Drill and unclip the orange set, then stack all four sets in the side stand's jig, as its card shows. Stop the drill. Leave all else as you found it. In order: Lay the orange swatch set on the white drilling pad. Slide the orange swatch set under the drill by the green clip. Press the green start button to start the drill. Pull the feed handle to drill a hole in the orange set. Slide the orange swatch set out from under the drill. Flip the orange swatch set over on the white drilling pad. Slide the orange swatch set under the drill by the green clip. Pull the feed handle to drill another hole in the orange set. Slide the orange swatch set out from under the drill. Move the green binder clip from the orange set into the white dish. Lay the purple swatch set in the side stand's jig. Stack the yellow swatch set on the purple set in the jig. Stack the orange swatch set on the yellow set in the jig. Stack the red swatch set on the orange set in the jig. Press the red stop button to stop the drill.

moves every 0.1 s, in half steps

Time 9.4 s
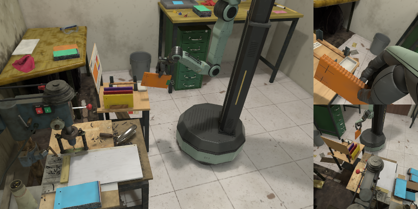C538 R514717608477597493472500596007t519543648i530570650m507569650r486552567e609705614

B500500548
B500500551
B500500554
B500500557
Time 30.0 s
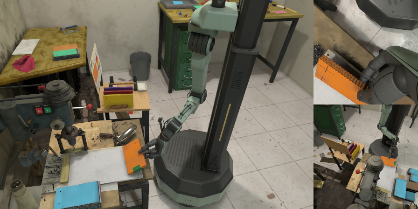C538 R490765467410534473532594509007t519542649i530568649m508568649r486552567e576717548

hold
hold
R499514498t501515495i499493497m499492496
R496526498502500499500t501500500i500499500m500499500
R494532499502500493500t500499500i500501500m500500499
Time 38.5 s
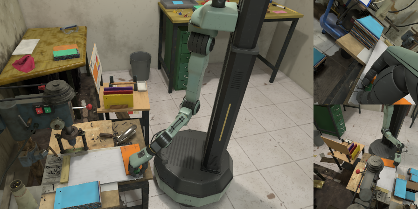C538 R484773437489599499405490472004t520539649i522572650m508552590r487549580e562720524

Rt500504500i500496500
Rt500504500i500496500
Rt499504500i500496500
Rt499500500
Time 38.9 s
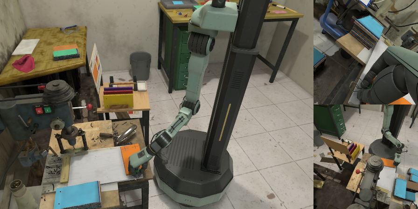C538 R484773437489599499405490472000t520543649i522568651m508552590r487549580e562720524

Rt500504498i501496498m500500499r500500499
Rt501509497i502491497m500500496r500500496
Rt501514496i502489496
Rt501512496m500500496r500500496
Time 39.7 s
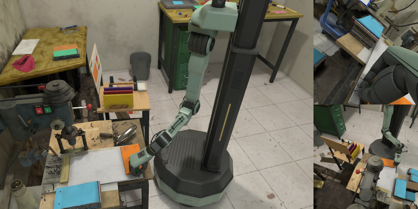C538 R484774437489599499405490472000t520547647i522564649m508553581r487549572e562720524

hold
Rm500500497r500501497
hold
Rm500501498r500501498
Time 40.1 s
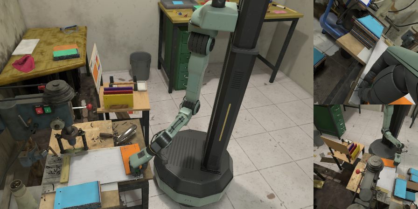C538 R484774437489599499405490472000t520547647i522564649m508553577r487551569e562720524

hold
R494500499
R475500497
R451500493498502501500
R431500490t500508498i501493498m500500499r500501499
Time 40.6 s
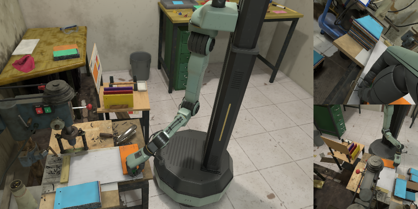C538 R479774436489599499404489473000t521547647i522564649m508554577r487551568e560720521

R420500489500502500500t500504499i501496499
R416500490500502500500t499502499i500497499m500500501r499500500
R415500488t499503499r500499501
R417500488498502501500t499504499r500499502
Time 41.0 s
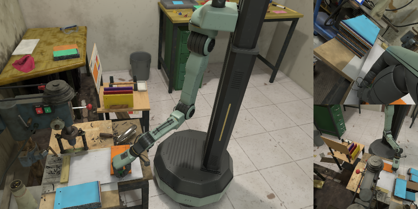C538 R460774434490599499404490474000t521545648i522566650m508554577r486551568e551719512

R417500488m500500501
R417500488498502501500t499505499i501495499
R415500488t499504499i501496499
R416500490498502501500t498503499
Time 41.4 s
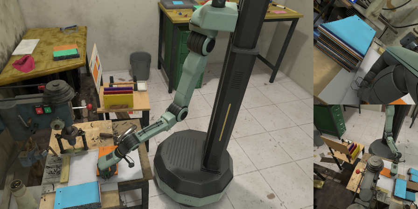C538 R444774432490599498404490476000t521546648i522566650m508554578r486551569e538715503

R417500488t498504499i501495498
R417500488500502503500
R417500488500502503500t498504499
R417500488498502501500t498505498
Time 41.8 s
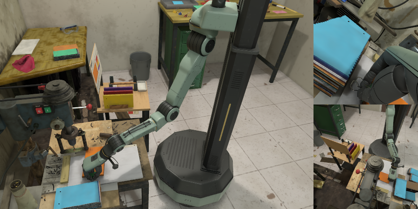C538 R423774430490599498403490477000t521545648i522565649m508554578r486551569e524707495

R423500489498502501500
R440498491t499505498i500494498r500500499
R459498494t499504499i500496499m500500499
R480498498t499503499
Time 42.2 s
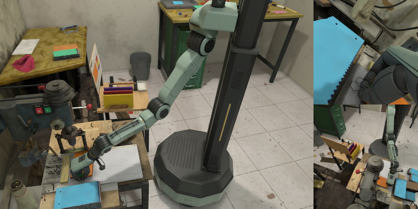C538 R409774428490599498403490478000t520546648i522565650m508554578r486551569e511698489

R494498499
Rm500500501r500500501
Rt500505499i501495498
Rt500507498i501493497m500500499r500501500
R500500497503496500500t500508498i502492497r500501499
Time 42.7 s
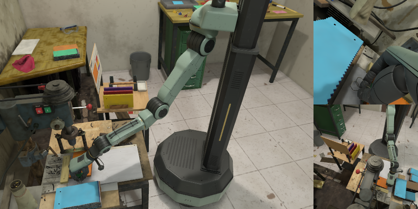C538 R408774428489599498403489478000t521546648i522565649m508554577r486551569e510698488

R499500496507492502500t500509497i502491497
R499498496510488503500t500510497i502490497r500500499
R500498497511488504500t499510497m500500499
R500500497508490504500
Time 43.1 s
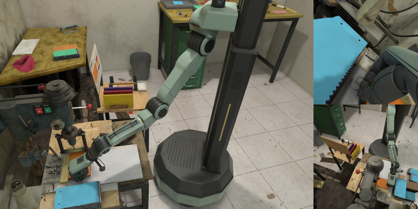C538 R408774428487599504405489470000t521546648i523564650m508554576r486552568e510697487

R500500497507492502500
hold
R500500500500502500500
R500500500500508500500
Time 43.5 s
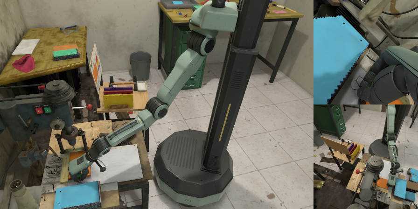C538 R408774427487599506406489469000t522546648i523564650m508554576r486552568e509696487

R500500500500512500500
R499500498500510500500
hold
hold
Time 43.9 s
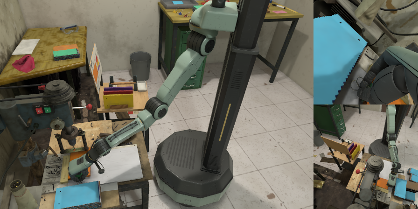C538 R408774427487599507404489474000t521546648i523564649m508554576r486552568e509695485

hold
hold
hold
R500500503
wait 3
R500500503t499508498i501492497
R499500506t499507498
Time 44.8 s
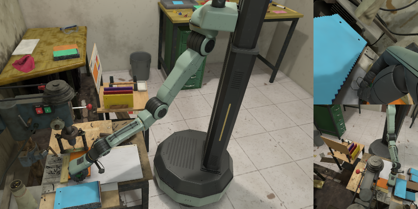C538 R408774427487599507404489474000t521547648i523564649m508554576r486552568e509695485

R499500506t499506498i501493498
Ri501494498
R498500501
Rt498505498
R500500500t499504499i500496499
Rt500502500i500499500
Rt501500500i500501500
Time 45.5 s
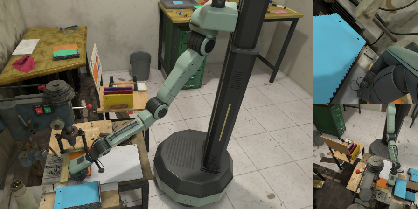C538 R407773428487599507404489474000t521546648i522566650m508554576r486552568e509696486

Rt500499500
hold
Rt500498500i500500499
Rt500496500i500503500
Rt499491500i499509500m500499503r500499503
Rt498488500i498510500m500500505r500498507
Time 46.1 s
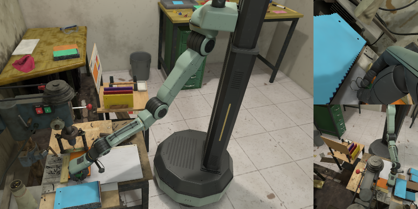C538 R407773428487599507404489474001t521542648i522570650m508553576r486551569e509696486

Rt498488500m500499509r500497508
Rt498490501i499502501m500499507r500499506
Rm500501505r500499505
Ri500499500m500500503
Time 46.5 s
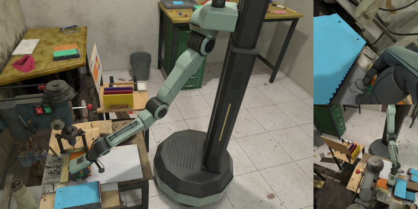C538 R407773428487599507404489474014t519532648i521577651m508553585r486549578e509695486

R500502500t499497501m500500503
Rt500498501
Rt500499501m500500502
R501502502t500500501
Rt500501501
Rt500501500
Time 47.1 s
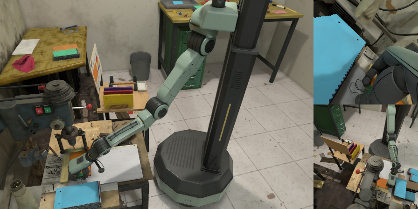C538 R407773428487599507404490474013t519532649i521577650m508552589r486548579e509695486

Rt500502500
hold
Rt500504499i500499500
Rt500508499i500496500
hold
Ri500495500
Rt500504500i500495500
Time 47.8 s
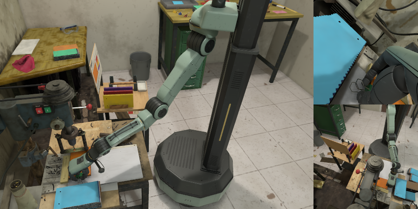C538 R407773428487599507404490474004t519540648i521572650m508552589r486548579e509695486

Ri500495500
Rt500504500i501495500
Rt500504500i501495500
Rt500499500
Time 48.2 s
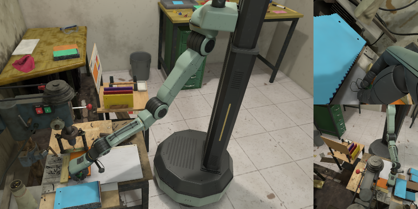C538 R407773428487599507404489474000t519542649i522567651m508553589r486548579e509696486

Rt500503499i500496499
Rt501507498i501493497m500500496r500500497
Rt501509497i501493497r500500496
Rt501509498i501493498m500500496
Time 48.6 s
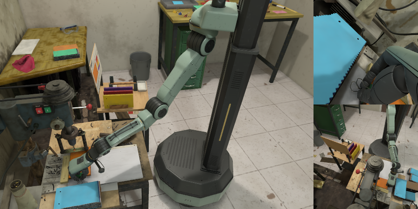C538 R407773428487599507404490474000t520544648i522565650m508553586r486548576e509696486

Rm500500496r500500497
Rt500507498i501493498m500500496r500500497
R500500500500498500500m500500496r500501497
Rm500500496r500501497
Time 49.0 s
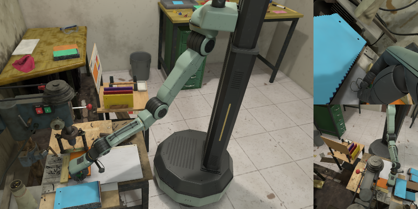C538 R407773428487599507404489474000t520544648i522565650m508553581r486549572e509696486

hold
Rm500500497r500501497
hold
Rm500501498r500501498
R499500498
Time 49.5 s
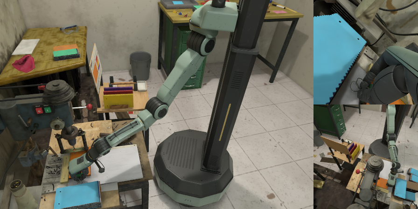C538 R407773428487599507404489474000t520544648i522565650m508553577r486550569e509696486

R498502494m500501499r500502498
hold
hold
hold
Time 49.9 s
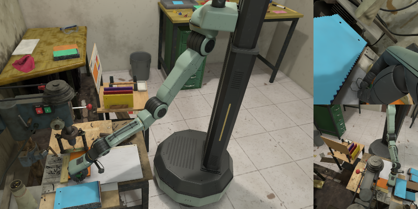C538 R407773427487599507404490474000t520544648i522565650m508554576r486552567e508695485

R501502502501500502500
R500502503
hold
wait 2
R498504504
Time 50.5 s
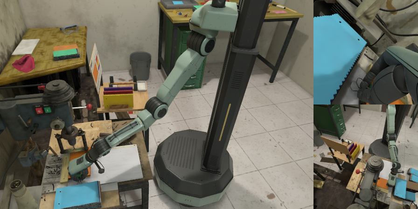C538 R407773428487599507404489474000t520544648i522565650m508554576r486552567e509695485

hold
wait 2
R500504500
R499504498
hold
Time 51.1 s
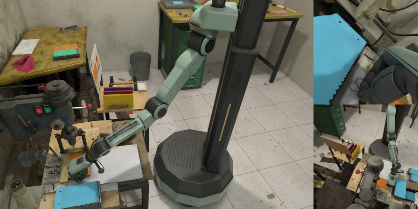C538 R407773428487599507404489474000t520544648i522565650m508554576r486552567e508695485

hold
R500500500
hold
Rt498507498
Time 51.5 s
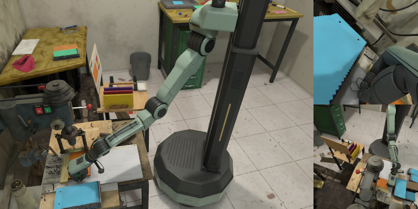C538 R407773428487599508404489474000t520544648i522565650m508554576r486552567e508695485

hold
Rt499506499i501494498
Rt500502499i501498499
Rt501500500i500501500
Rt500499500
hold
R500502500t500499500i500501500
Rt500497500i500502500
Rt500493500i499508500m500500502r500499502
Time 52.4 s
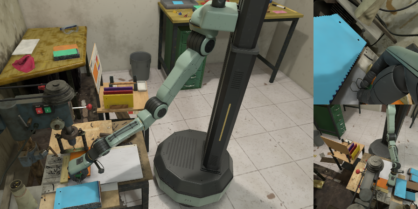C538 R407773428487599507404489473000t520542648i522568650m508554576r486552567e508695485

Rt499489500i498511500m500498505r500497507
Rt499489500i498508500m500499509r500497508
Rt499490500i499504500m500500506r500498508
Rm500501505r500499506
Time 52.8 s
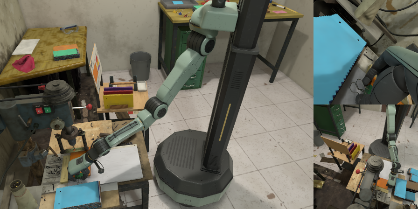C538 R407773428487599507404489473014t519532648i520577650m508553584r486548577e508695485

Rt500495501
Rm499500503
R498504501
Rt500498501m500500502r500500501
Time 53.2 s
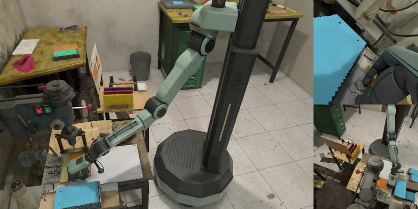C538 R406773427487599507404489473016t519530648i520577650m508553588r486548579e508694485

R501504502500500497500t500499501m500500502
hold
Rt500499501
Ri500499500
Rt500504500i501495500
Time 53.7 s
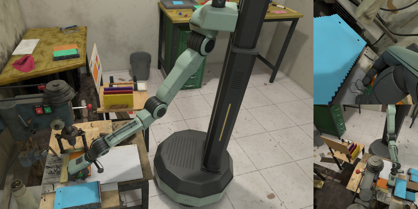C538 R407773428488599507404490473015t519531649i520577650m508553589r486548580e508694485

Rt500506500
Rt500506500i500494500
Rt500506500i500495500
Rt500506500i500494500
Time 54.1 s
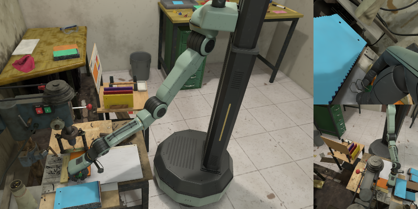C538 R407773428488599508404491473006t519537649i521571650m508553589r486548580e508694485

Rt501506500i501494500
Rt501506500i501494500
R498504501t501502500
Rt501505498i501495498m500499499r500500499
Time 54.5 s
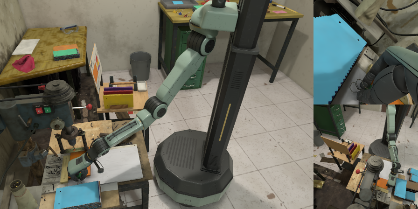C538 R407773428488599507404490473000t519541650i522566651m508553589r486548580e508694485

Rt501509497i502491496m500500496r500500496
Ri501493497
Rt500509498i501493498m500500496r500500496
Rm500500496r500500497
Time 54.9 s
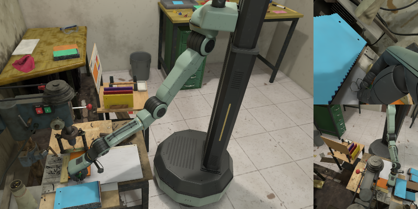C538 R407773428488599508404491474000t520543649i522564650m508553585r486548576e508694485

Rm500500496r500500497
Rm500500496r500501497
Rm500500496r500501497
hold
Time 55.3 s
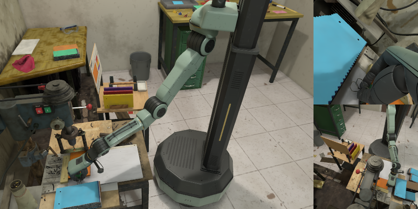C538 R407773428488599508404490474000t520543649i522564650m508553580r486549572e508694485

Ri501492497m500500497r500501497
R499504498
R498506497500500503500m500501498r500501498
hold
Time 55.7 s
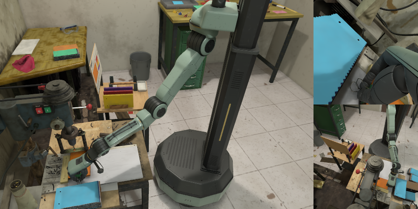C538 R407773427488599507404490474000t519542649i522563650m508553577r486550569e507694484

Ri501494498r500502499
hold
hold
R500506500500496500500
R503504500
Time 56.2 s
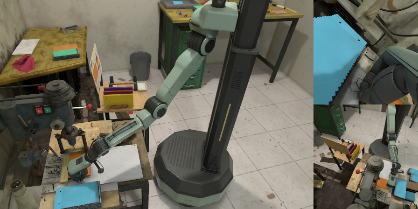C538 R407773427487599507404490473000t519543649i522564650m508554576r486552568e508694485

R504504502
hold
R500504500500498500500
hold
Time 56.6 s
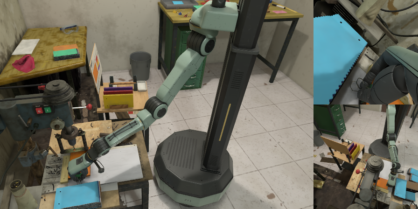C538 R407773428487599507405490472000t520544649i522565650m508554576r486552568e508695485

hold
R500500500
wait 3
Rt499506498
Rt500502499i501497499
Rt500499500i500501500
hold
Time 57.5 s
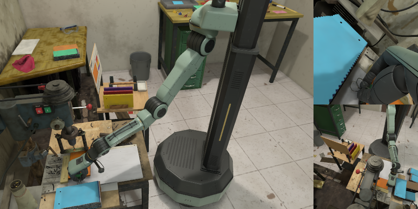C538 R407773428487599507405490472000t520543649i522566650m508554576r486552568e508695485

Rt500499500
Rt500499500i500501500
Rt500497500i500502500
Rt500493500i499508499m500500502r500499502
Rt499489500i498511499m500498505r500497507
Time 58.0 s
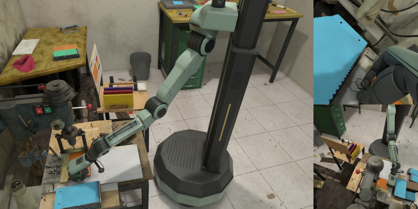C538 R407773427487599507405490472005t520539648i522571650m508554577r486551569e508695485

Rt499489500i499508500m500499509r500497508
Rm500500506r500498508
Rt499495500m500501505
Rr500500503
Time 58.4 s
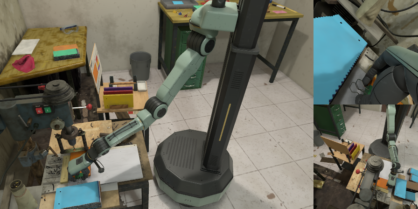C538 R407773427487599507405490472015t520531648i521577650m508553586r487548579e508695485

Rm500500503
R500504500t499498501r500500501
Rt499499501m500500502
R501504502m500500502
Rt500500501
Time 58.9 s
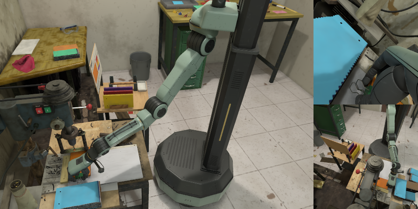C538 R407773427488599507405490472015t519532649i521577650m508553589r486548579e508694485

Rt500500501
R501504502
R501484502501500502500t500504500i500496500
R498458501t500507499
R490424503509494508500t500507499i500495500
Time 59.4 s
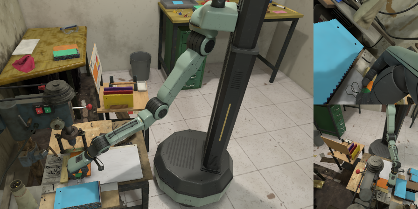C538 R407767428486599508405489471008t519537649i521574650m508553589r486548579e510696486

R481402505521488517500t500506500i500496500
R475394507528486523500
R472392509533486525500t500501500i500499500
R470392511533486525500t501503499i501495499m500499499r500500499
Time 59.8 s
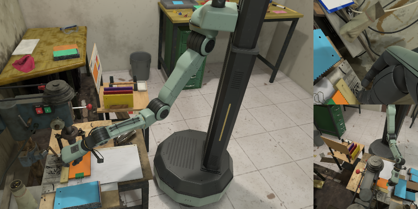C538 R400743431468591527411481458002t519541649i521570650m508553589r486548579e512697485

R470390511533486525500t500501500i500499500m500499500r500500501
R471392512533486525500t500502500i500499500r500500501
R470392513534486527500t500500501i500502500m500500501
R470392513534486527500i500501500
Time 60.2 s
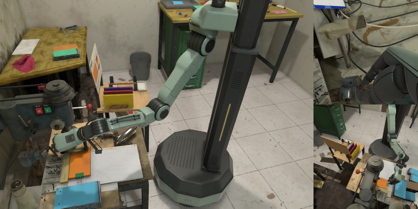C538 R393718434448574543421478443000t520542649i522569650m508552589r486548580e511696484

R470392516534486527500
R469396522534486527500
R467400526534488527500t500500499
R468410530531490527500
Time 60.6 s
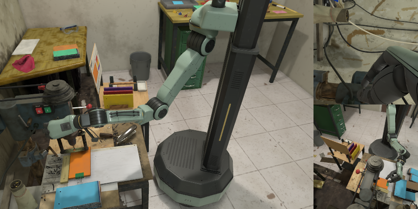C538 R385694440431549553432480430000t520542649i522570650m508552590r486548580e509694483

R467420533528490526500
R474442528523492520500
R482462522515494513500
R490480513508496507500
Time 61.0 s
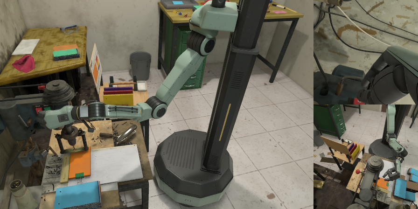C538 R380681446423531555438483423000t520542648i522570650m508552590r486548580e508694486

R498494504502498503500
hold
hold
R500500500
hold
